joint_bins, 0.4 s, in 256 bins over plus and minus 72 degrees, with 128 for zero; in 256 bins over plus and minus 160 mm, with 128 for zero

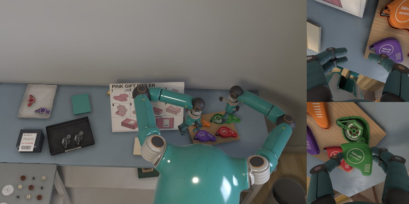R joints 99 52 -71 94 -92 89 -90, 524 -124 74, 1 -1 -100, 90 -44 1, 66, tips 0 -43 146, 12 39 147, -12 43 147. L joints 102 51 -74 121 -84 90 33, 358 84 82, -12 7 -99, 50 -86 -12, 45, tips 0 32 130, 12 -31 130, -12 -31 130. Torso joints 424. Base. Camera -684 114 1652, 61 11 -79, 21 -98 3

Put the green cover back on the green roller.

129 121 127 120 126 127 128 103 128 128 128 128 128 128 128 128 128 128 128 128 128 128 128 128 174 128 148 141 128 107 141 128 107 141 128 128 128 128
